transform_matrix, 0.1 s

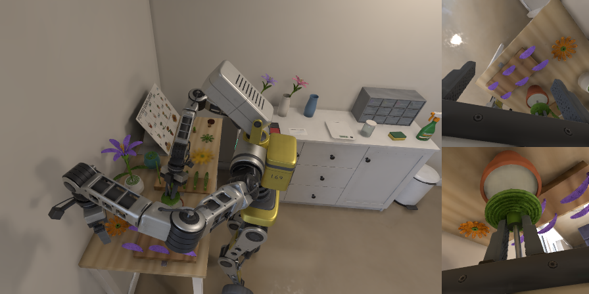R 359 157 163, 12 39 -91, -96 29 0, 20. L 440 440 350, 0 0 -100, 64 -76 0, 110. Base. Camera 25 753 1031, 15 -73 -66, -97 -23 4
right matrix: -0.268 -0.956 0.118 0.359 -0.872 0.293 0.393 0.157 -0.410 0.003 -0.912 0.163; gripper: 0.020
left matrix: 0.765 0.645 0.003 0.440 0.645 -0.765 0.001 0.440 0.003 0.001 -1.000 0.350; gripper: 0.110
base: 0.000 0.000 0.000

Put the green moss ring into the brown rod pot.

right matrix: -0.269 -0.956 0.119 0.360 -0.871 0.294 0.394 0.157 -0.411 0.003 -0.912 0.128
